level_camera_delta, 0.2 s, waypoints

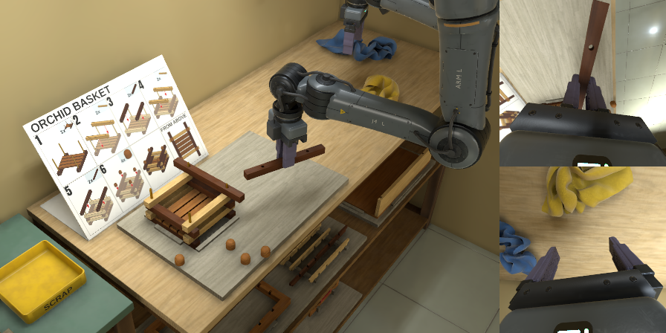R 318 784 1572, 0 100 0, -41 0 -91, 94. L 85 818 1037, 0 100 1, 47 0 -88, 17. Base. Camera 958, 0 63 78, 100 0 0

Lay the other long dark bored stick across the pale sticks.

R500500500 L410480460500548500483 B500500500
